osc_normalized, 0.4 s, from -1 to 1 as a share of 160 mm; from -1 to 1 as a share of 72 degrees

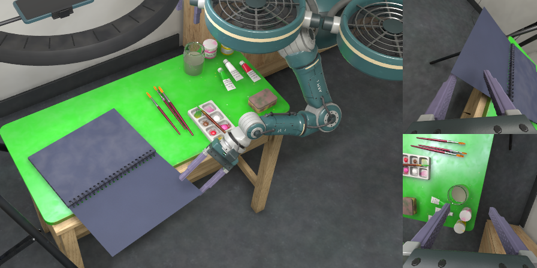R 350 -9 779, -1 15 -99, 76 -64 -10, 80. L 208 497 624, 55 53 -64, 81 -15 57, 55. Camera 53 1332 1917, 10 -61 -78, -97 -22 5

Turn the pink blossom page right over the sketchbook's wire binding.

[0.000, 0.000, 0.000, 0.000, 0.000, 0.000, -1.00, -0.009, -0.003, -0.078, -0.027, -0.039, 0.040, -0.39]
